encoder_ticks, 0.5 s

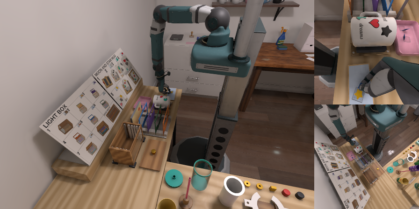R joints 19 85 94 17 -71, 337 -124 40, -56 -41 -72, 33 69 -65, 0, tips 15 41 124, 17 52 125, 7 43 70. Torso joints 936. Base. Camera 39 922 849, 28 -71 -65, -94 -33 -5
2265,3013,3113,2242,1238,0,15,41,124,17,52,125,7,43,70,936,0,0,2048

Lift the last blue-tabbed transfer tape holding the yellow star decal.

2371,2954,3146,2290,1577,0,17,53,120,19,41,121,7,43,65,936,0,0,2048
